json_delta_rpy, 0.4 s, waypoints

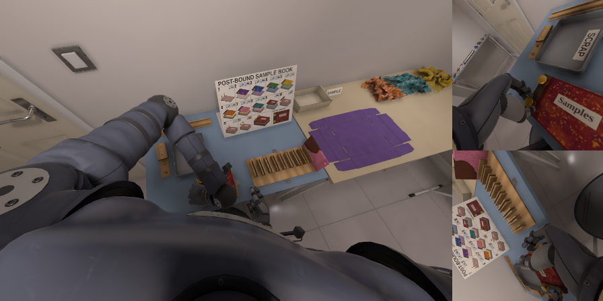R 263 -62 125, 82 58 3, 26 -33 -91, 16, tips 15 32 125, 24 62 125, 7 63 126, -9 40 66, -21 39 59. L 209 141 75, 0 0 -100, -2 -100 0, 18, tips 15 -29 124, 23 -61 126, 6 -62 125, -10 -43 56, -22 -42 51. Base. Head 13 63. Camera 111 15 736, 44 10 -89, 23 -97 0

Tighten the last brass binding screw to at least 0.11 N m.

{"right": {"position": {"x": 0.1, "y": -0.1, "z": -0.1}, "thumb": {"thumb_x": -0.1, "thumb_y": 0.1, "thumb_z": 0.0}, "index": {"index_x": 0.0, "index_y": -0.4, "index_z": 0.0}, "middle": {"middle_x": -0.3, "middle_y": -0.2, "middle_z": -0.1}, "ring": {"ring_x": 0.0, "ring_y": 0.0, "ring_z": 0.1}, "little": {"little_x": 0.2, "little_y": 0.0, "little_z": -0.2}}, "left": {"position": {"x": -0.2, "y": -0.6, "z": 0.9}, "rotation": {"roll": 0.1, "pitch": -0.1, "yaw": -1.4}, "grip": 0.18, "thumb": {"thumb_x": 0.3, "thumb_y": 0.5, "thumb_z": 0.0}, "index": {"index_x": 0.1, "index_y": -0.5, "index_z": 0.0}, "middle": {"middle_x": 0.0, "middle_y": -0.2, "middle_z": 0.1}, "ring": {"ring_x": -0.1, "ring_y": -0.3, "ring_z": -0.2}, "little": {"little_x": 0.6, "little_y": -0.2, "little_z": 0.7}}, "base": {"forward": 0.0, "left": 0.1, "turn_left": 0.0}}
